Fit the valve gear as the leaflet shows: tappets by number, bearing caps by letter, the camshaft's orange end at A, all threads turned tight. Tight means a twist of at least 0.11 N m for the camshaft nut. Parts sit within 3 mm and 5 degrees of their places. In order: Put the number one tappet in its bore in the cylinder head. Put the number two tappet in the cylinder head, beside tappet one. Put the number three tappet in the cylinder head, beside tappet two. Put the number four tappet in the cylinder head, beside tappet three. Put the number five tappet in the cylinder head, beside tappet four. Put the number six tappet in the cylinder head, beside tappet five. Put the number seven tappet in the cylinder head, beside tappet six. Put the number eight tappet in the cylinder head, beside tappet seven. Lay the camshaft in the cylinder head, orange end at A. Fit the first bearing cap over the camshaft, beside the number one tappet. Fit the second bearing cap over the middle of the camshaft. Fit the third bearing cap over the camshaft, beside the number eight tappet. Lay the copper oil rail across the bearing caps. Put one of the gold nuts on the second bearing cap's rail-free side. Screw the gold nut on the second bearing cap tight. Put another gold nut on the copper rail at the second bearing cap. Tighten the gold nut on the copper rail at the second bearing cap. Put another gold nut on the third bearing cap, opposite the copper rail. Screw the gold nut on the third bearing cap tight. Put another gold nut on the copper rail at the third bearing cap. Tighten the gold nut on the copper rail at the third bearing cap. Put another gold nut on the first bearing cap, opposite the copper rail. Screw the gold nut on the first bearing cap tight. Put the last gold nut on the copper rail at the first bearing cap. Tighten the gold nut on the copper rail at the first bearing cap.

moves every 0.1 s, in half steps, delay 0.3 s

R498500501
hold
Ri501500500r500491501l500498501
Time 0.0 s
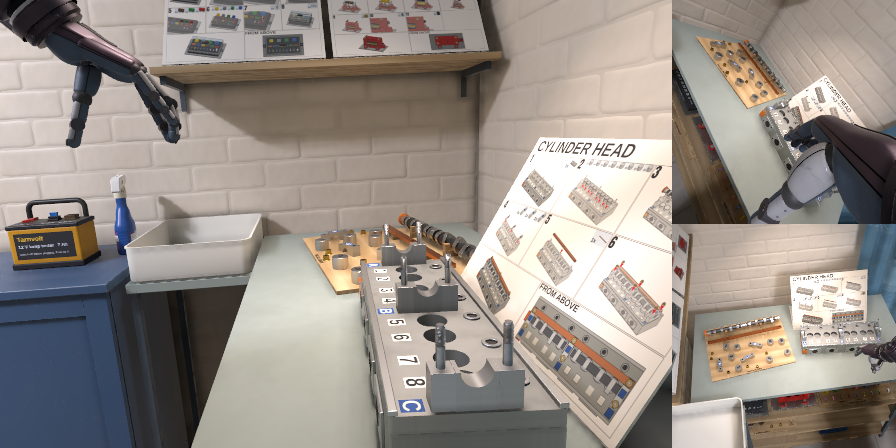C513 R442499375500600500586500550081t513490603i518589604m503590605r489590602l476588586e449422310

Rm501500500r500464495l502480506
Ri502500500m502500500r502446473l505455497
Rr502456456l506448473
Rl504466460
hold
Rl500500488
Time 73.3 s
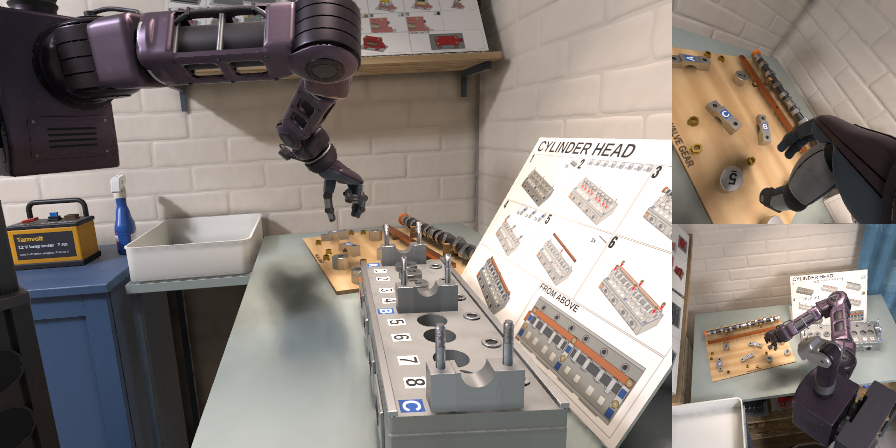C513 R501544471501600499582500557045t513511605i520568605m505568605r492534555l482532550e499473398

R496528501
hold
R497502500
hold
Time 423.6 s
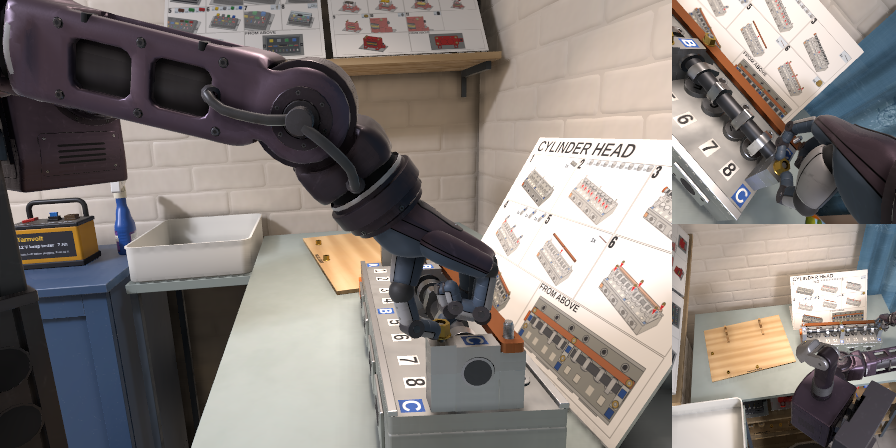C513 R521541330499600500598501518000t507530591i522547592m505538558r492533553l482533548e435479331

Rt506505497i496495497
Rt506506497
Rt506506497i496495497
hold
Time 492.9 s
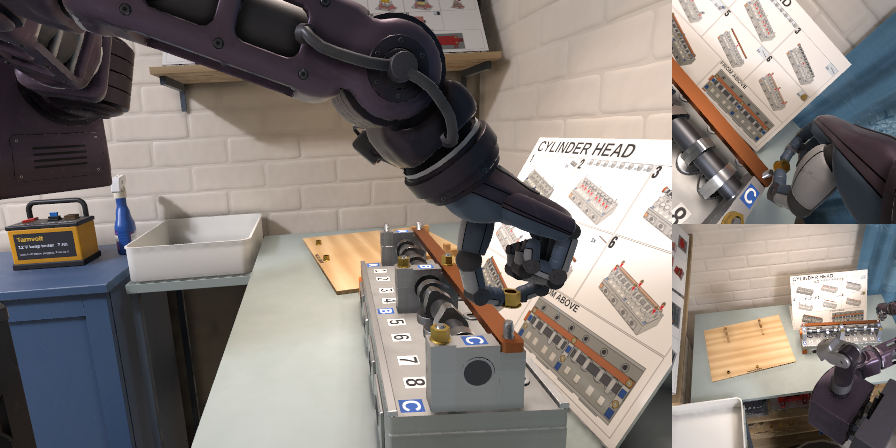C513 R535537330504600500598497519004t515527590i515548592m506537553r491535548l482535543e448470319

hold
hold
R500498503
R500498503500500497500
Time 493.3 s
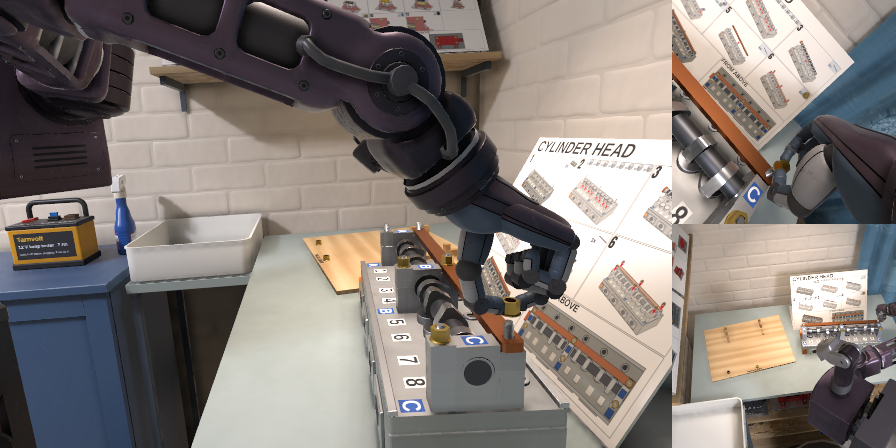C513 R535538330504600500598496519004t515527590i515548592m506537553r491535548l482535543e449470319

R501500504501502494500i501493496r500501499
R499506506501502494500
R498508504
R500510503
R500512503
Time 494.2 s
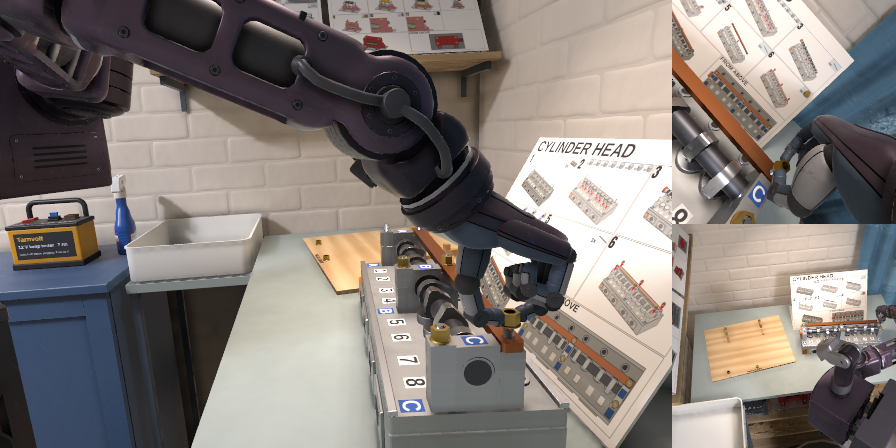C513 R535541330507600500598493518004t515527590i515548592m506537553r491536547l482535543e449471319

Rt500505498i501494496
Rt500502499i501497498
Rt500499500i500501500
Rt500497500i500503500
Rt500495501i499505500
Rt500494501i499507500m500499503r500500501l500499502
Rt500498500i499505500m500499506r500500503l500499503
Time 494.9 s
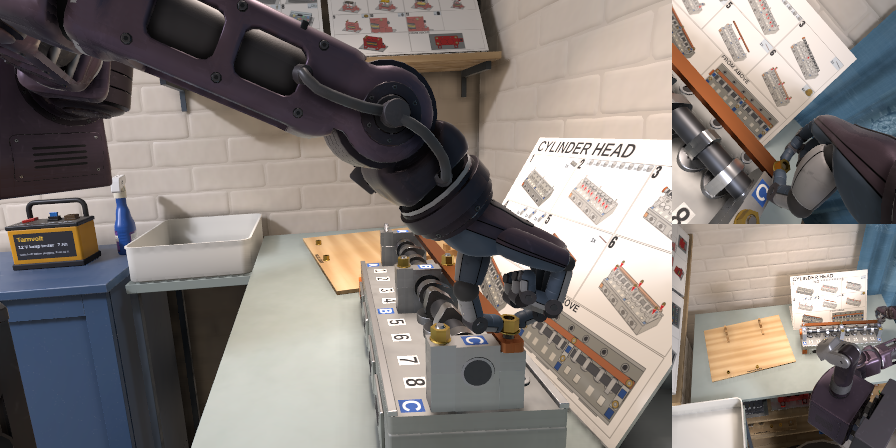C513 R535542330507600500598493518005t515526590i515549592m506537553r491536547l482535543e449472319

Rt500501500m500499506r500497504
Rm500500505r500498505l501499504
R500498503499500506500m500500504r500500503
R498498504500500513500r500500503l501499503
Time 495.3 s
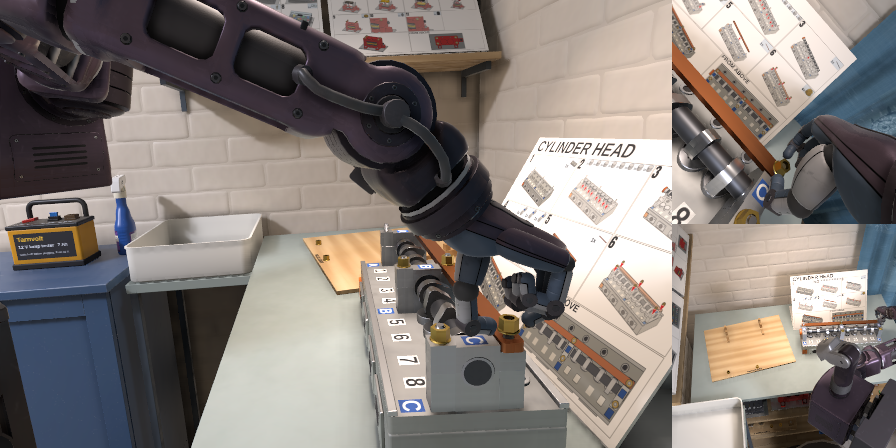C513 R535542330507600500598493518012t515521591i514556592m506536557r491536549l482534545e449472319

R498500504500500513500
Rr500499502
Rl500500501
Rr500500501
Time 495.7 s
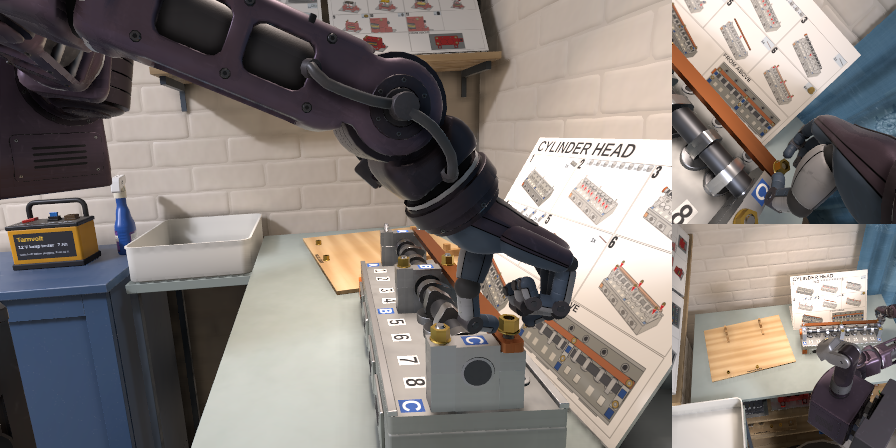C513 R535541330501600500598499518011t515523591i514556592m506536562r491534553l482533549e450472320

hold
Rt500505500i501495500
hold
Ri501495500
Ri500495500
Rt499497499i500495500
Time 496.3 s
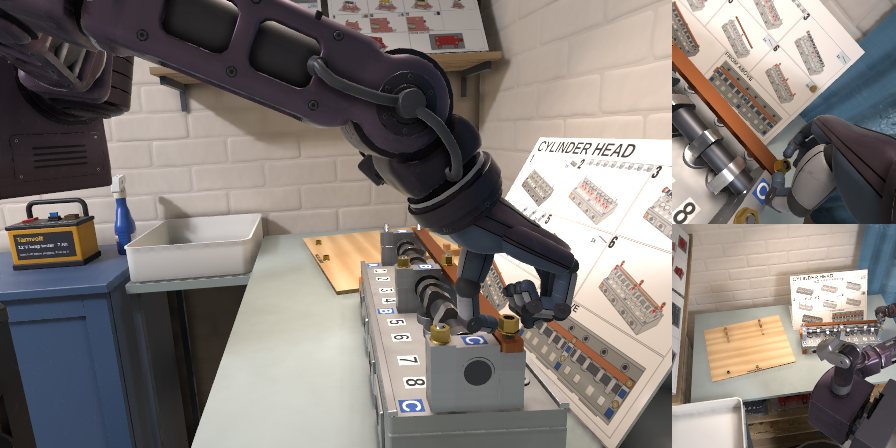C513 R535542330500600500598500518010t515524591i514555592m506536562r491534555l482533550e451472320

Rt500498499i500499499
Rt500502498i501497497m500500499r500500499l500500499
Rt501504498i501496497m500500497r500500497l501500498
hold
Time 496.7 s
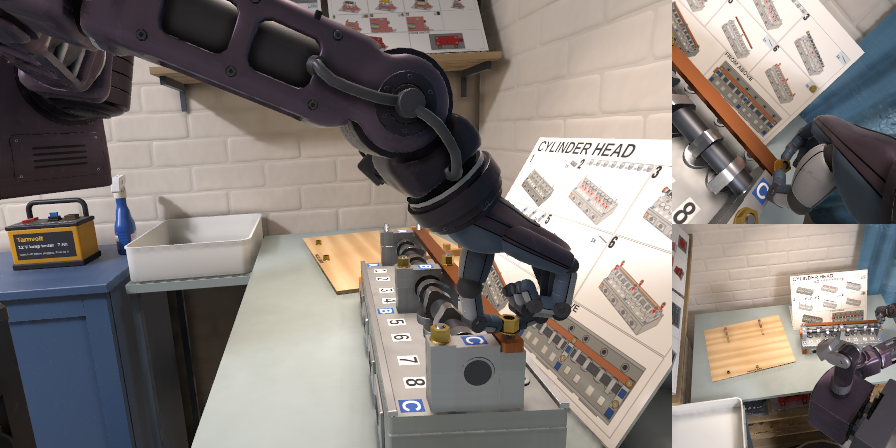C513 R535541330500600500598500518005t515526591i515550593m506536562r492534555l482533550e451472320

Rt501504499i501494498m500500497l501501498
Rt500504499m500500497r500500498l501500498
Rr500500498
Rm500500497r500500498l500500498
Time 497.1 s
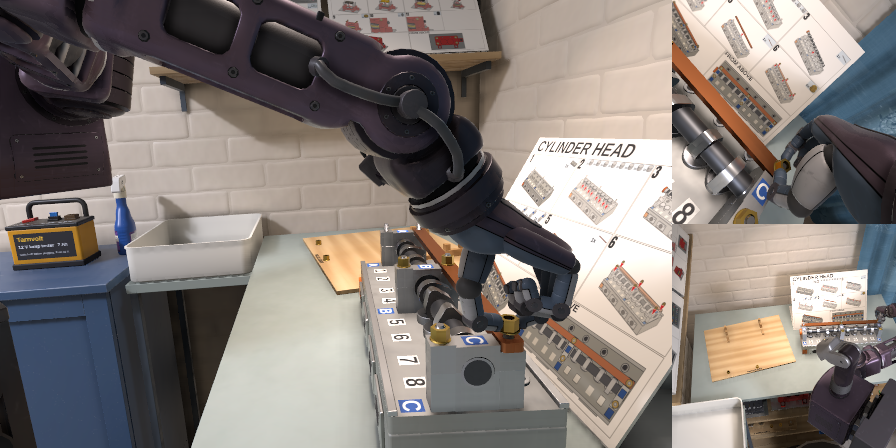C513 R535542330500600500598500518004t515527590i515550591m506536559r492534553l483533548e451472320

Ri501494497r500500498l500500498
Rm500500497r500500498
hold
Rm500501498r500501498l500501499
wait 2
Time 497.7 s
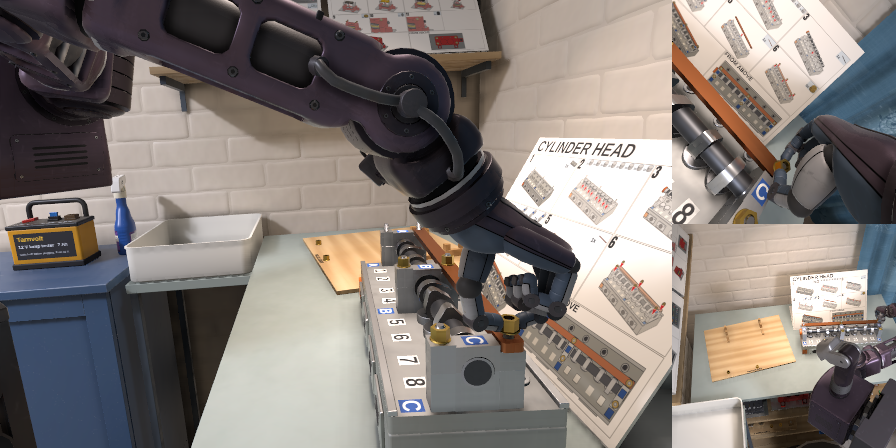C513 R535542330500600500598500518004t514527590i515550592m506536555r492534549l482533545e451471320

hold
Rr500501499l500501499
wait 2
Ri501496498m500500501r500500501l500500501
Rt500499500i500503500m500500502r500499502l500499502
Rt500497500i501505500
Rt497497500i503504500m500500502r500499502l501499502
Rt493499500i506501500m500500502r500500502
Rt491501500i508497500
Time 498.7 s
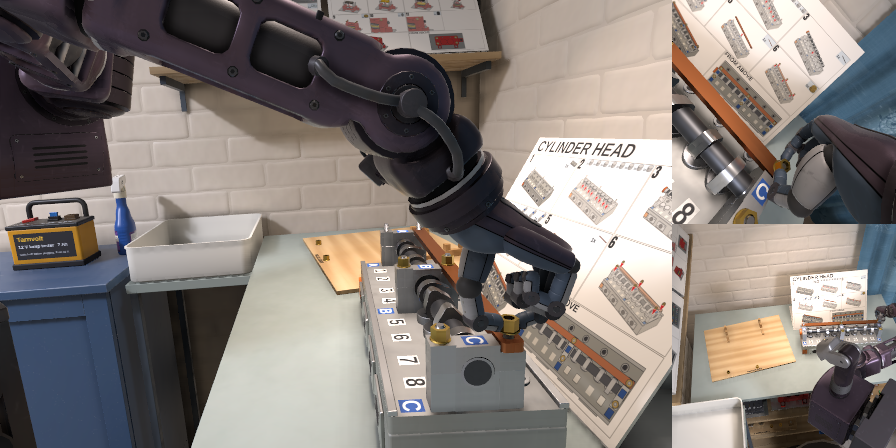C513 R535542330500600500598500518004t514527590i515550592m506537554r492535548l482534544e451471320

Rt492502500i507497500m500500502l500500501
Rt497504500i503495500r500500501l500500501
Rt502507499i498493498
Rt505508498i495491497m500500501r500500501l500500501
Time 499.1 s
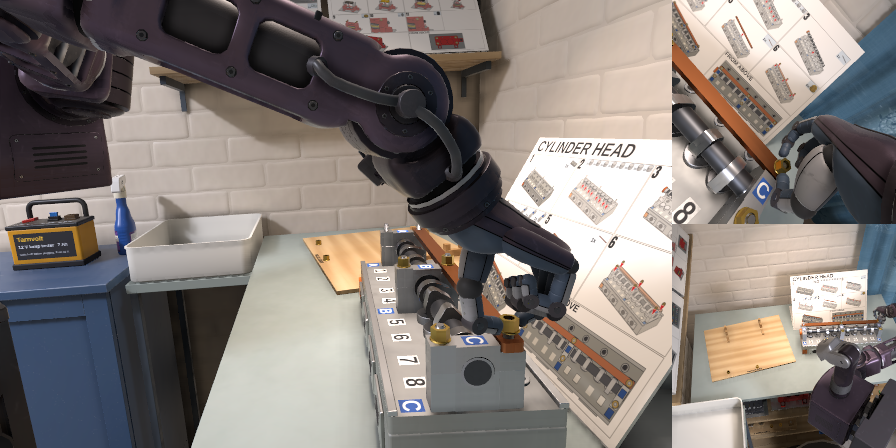C513 R534542330500600500598500518008t508525590i521553592m506537556r492534551l482533546e451472320

Rt506506499
Ri496495498r500500501
Rt506504498
Rt507504498i496495497
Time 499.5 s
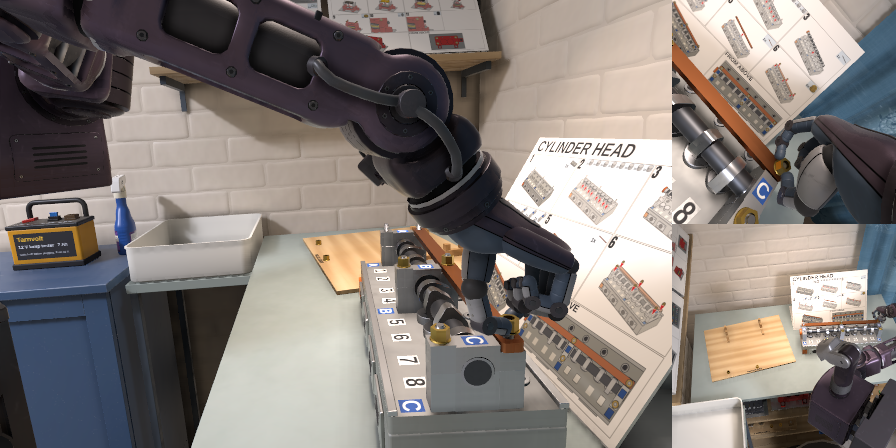C513 R535542330500600500598500518000t506530590i523547591m506537558r492534552l482533547e451472320

Rt507505497i496495497
Rt507505497i496495497
Rt506506497i496495497
Rt506506497m500500501l500500501
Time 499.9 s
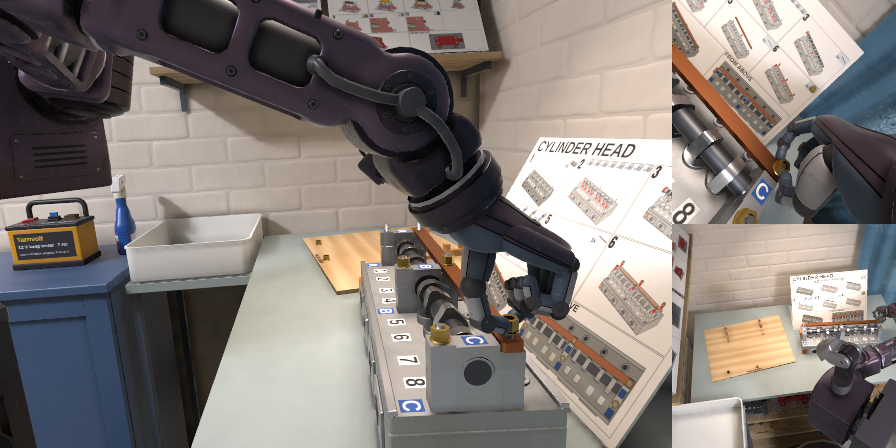C513 R535541330500600500598500518002t508528591i521548593m506537558r492534552l482533547e451472320

hold
Rt503499499i499500499
Rt502498499i499503499
Rt502497499i499504499
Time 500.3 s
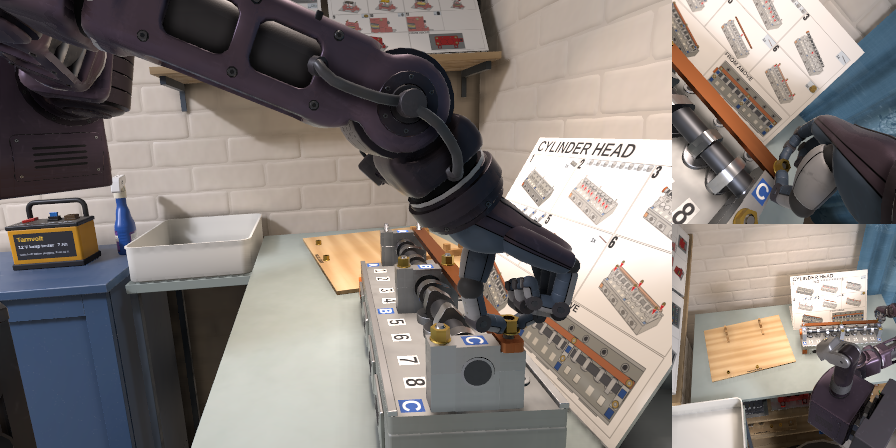C513 R535542330500600500598500518003t513527591i516550593m506537558r492534553l482533548e451472320

Rt499498500i501504500
Rt495499500i505501500
Rt490500500i508498500
Rt490502500i509496500
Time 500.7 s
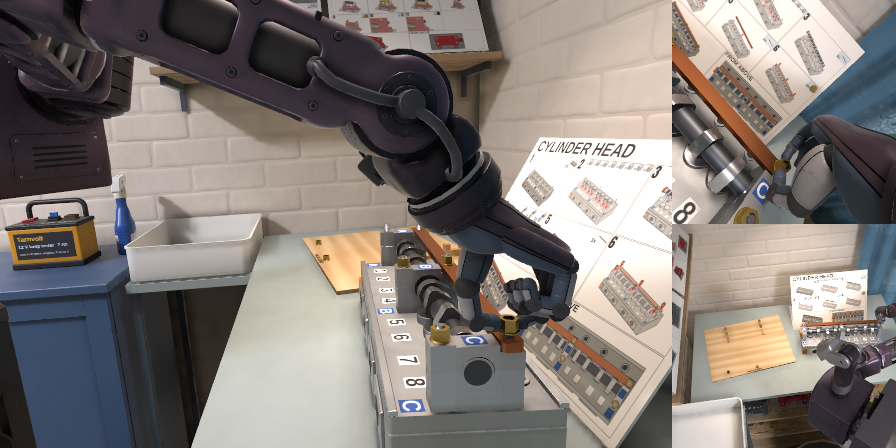C513 R534542330500600500598500518007t516526590i515552592m506537559r492534553l482533548e451472320

Rt494503500i505496500
Rt500505500i500494499
Rt504508499i496492498
Rt505508498i495492497
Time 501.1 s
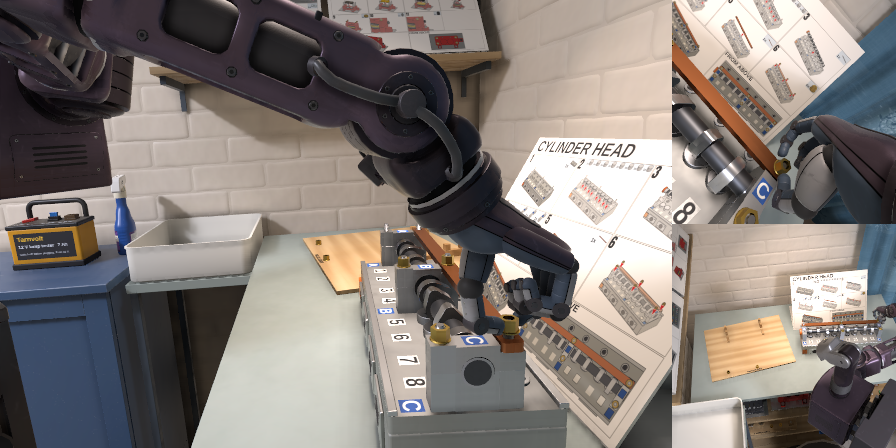C513 R535542330500600500598500518007t507525590i523552592m506537559r492534553l482533548e451472320

Rt505505499i496495498
Rt505505498
Rt506505498
Rt506505497i497495496
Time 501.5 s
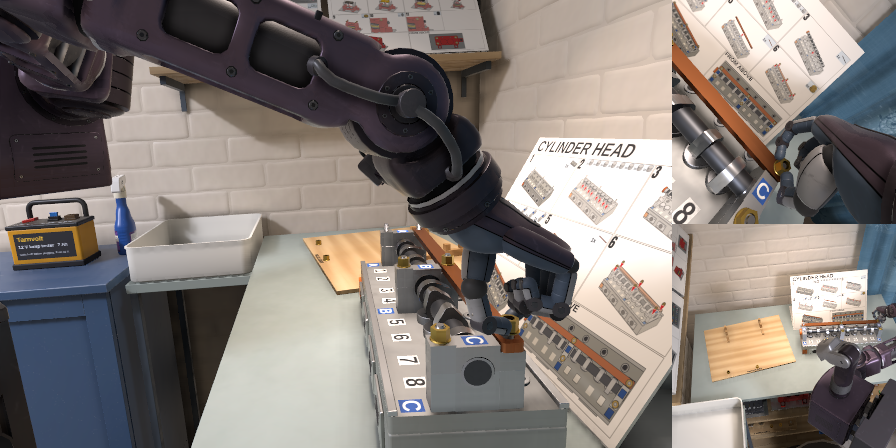C513 R535542330500600500598500518000t506529590i523547592m506537559r492534553l482533548e451472320

Rt506505497i496495496
Rt506505497
Rt505506497i496494497
Rt504506497
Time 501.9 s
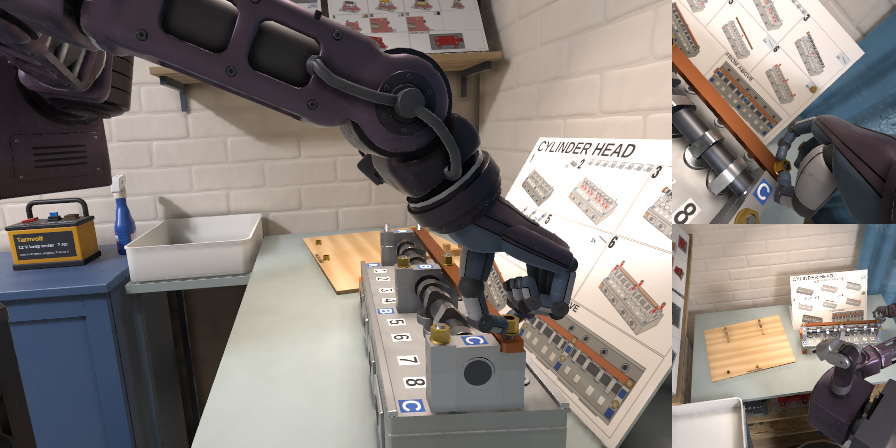C513 R534541331500600500598500518002t509528591i521548593m506537559r492534553l482533548e451472320

Rt503507497
Rt501499499i500501499
Rt501497499i500504499
Rt499497499
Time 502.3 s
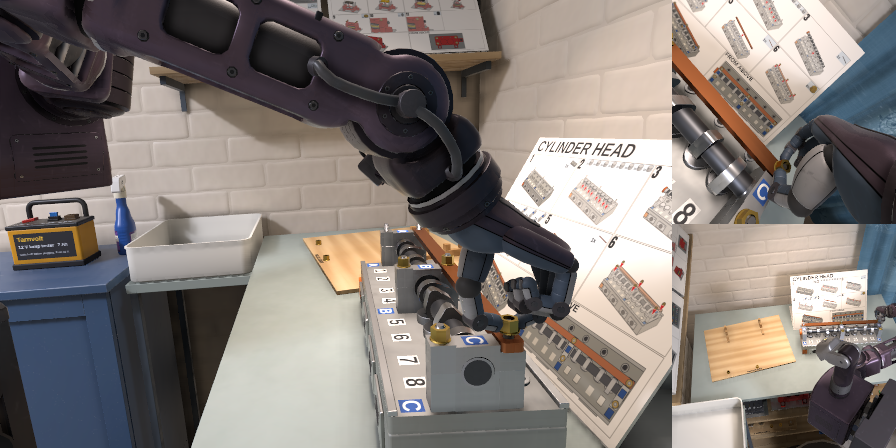C513 R535542331500600500598500518004t515527591i515550593m506537559r492534553l482533548e451472320

Rt496498500i503503500
Rt492500500i507500500
Rt490502500i510497500
Rt492503500i507496500
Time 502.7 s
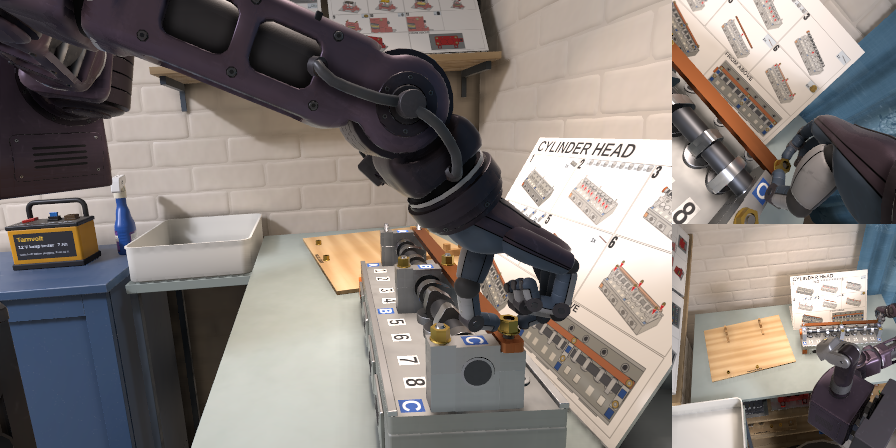C513 R535542330500600500598500518008t516525590i515553592m506537559r492534553l482533548e451472320

Rt497505500i502495499
Rt503507499i497493498
Rt505508498i495492497
Rt506505499i496494498
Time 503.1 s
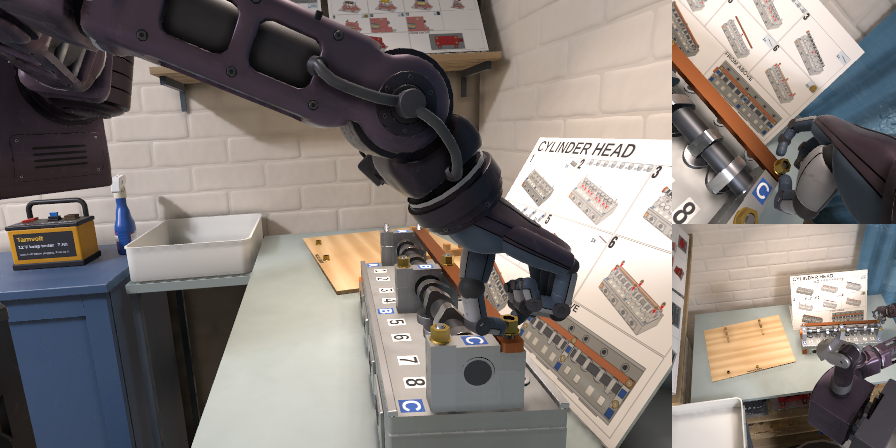C513 R535542330500600500598500518006t506525590i524551592m506537559r492534553l482533548e451472320

hold
Rt505504498i497496498
Rt506504498i497496498
Ri496496497
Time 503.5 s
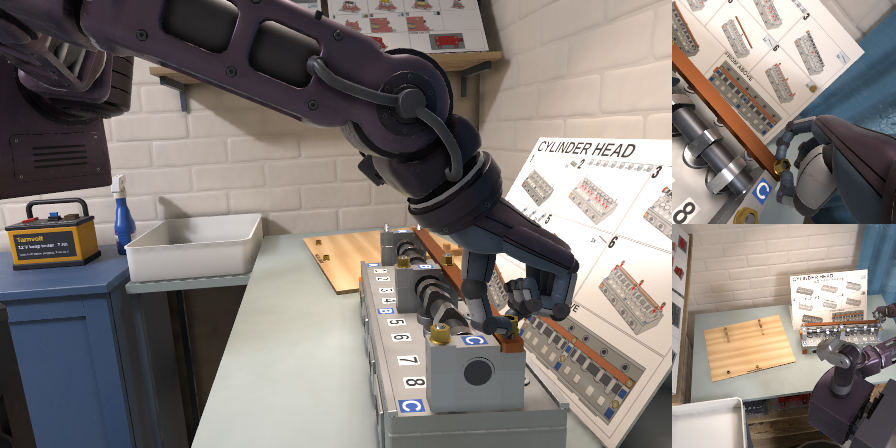C513 R535542330500600500598500518000t507530590i522547591m506537559r492534553l482533548e451472320

Rt506504497
Rt506505497i496495497
Rt506505497
hold
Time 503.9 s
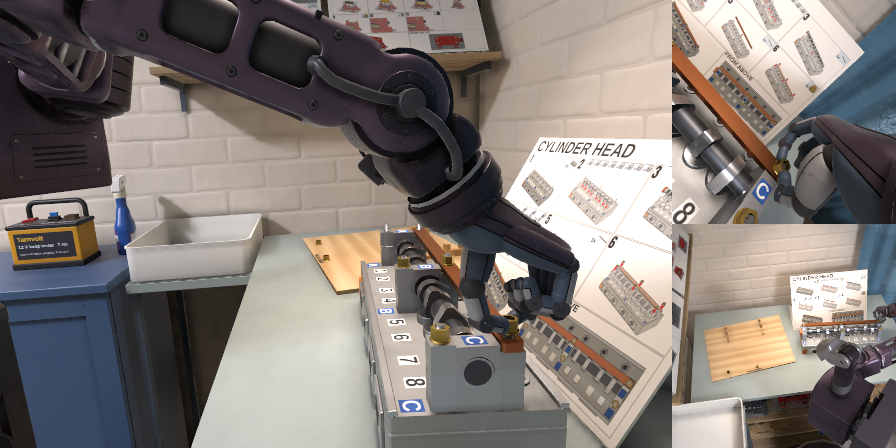C513 R535541330500600500598500518001t510529590i520548592m506537559r492534553l482533548e451472320

Rt503499500i500501500
Rt502498499i500504500
Rt501497500i499506500
Rt498498500i502504500
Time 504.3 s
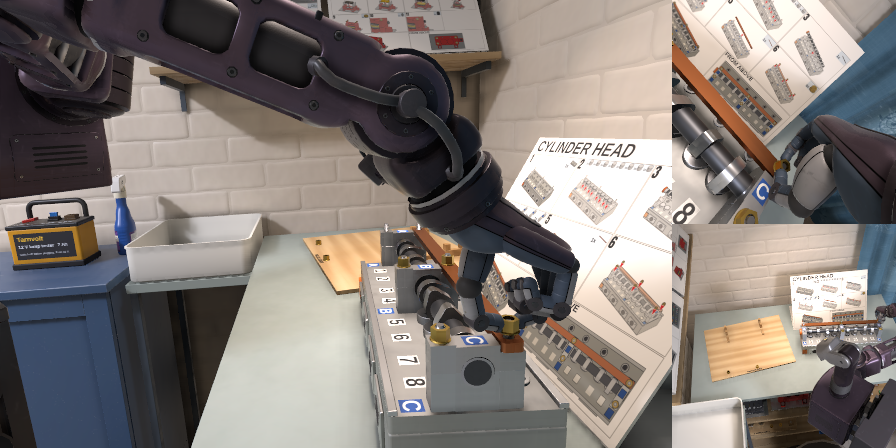C513 R535542330500600500598500518003t514527590i515549592m506537559r492534553l482533548e451472320

Rt493499500i505501500
Rt490501500i509498500
Rt490502500i508496500
Rt495503500i504495500
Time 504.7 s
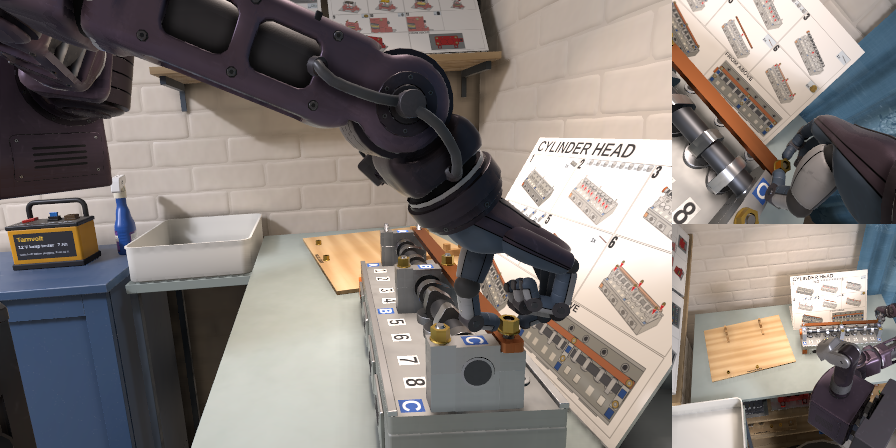C513 R535542330500600500598500518008t516525590i515554592m506537559r492534553l482533548e451472320

Rt501506500i499493499
Rt505508499i496492498
Rt506507499i495493498
hold
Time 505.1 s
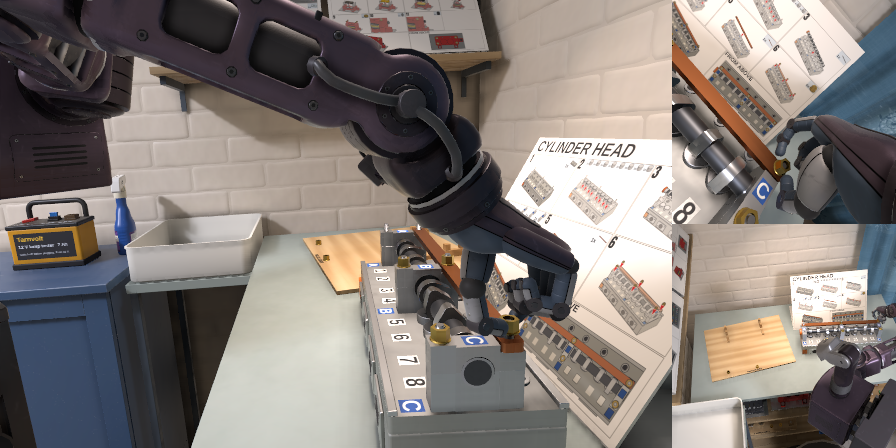C513 R535542330500600500598500518005t505526590i525551592m506537559r492534553l482533548e451472320

Rt506504498
Ri497496497
Rt507504497
Ri497496497
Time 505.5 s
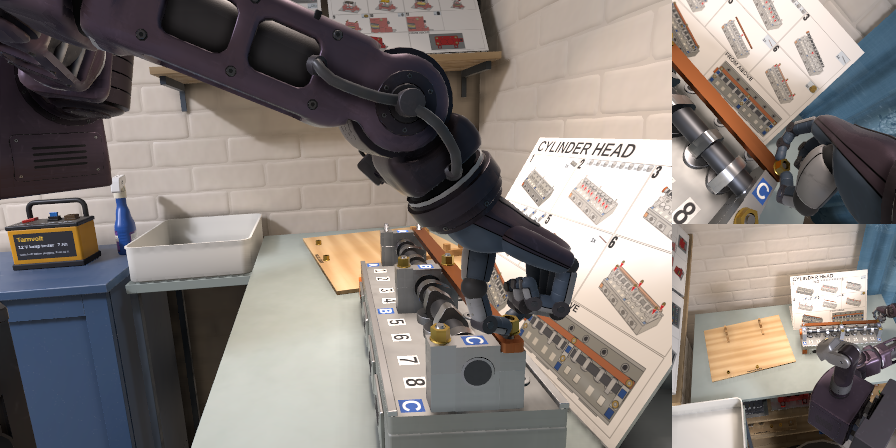C513 R534541330500600500598500518000t507530591i521547592m506537559r492534553l482533548e451471320

Rt506505497i497495497
Rt505506497i497495497
Rt505506497
Rt502499500i498501500
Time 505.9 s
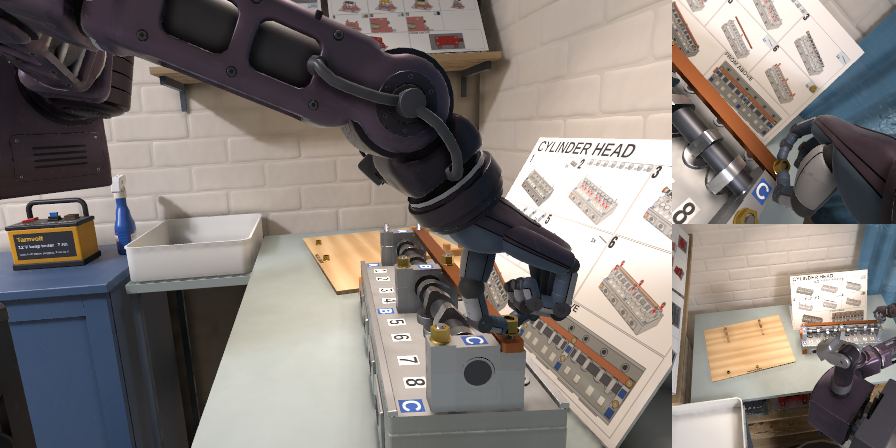C513 R535542330500600500598500518002t511528591i519548592m506537559r492534553l482533548e451472320

Rt502498499i499503500
Rt501497499i499505500
Rt500497499i501504500
Rt495498500i504502500
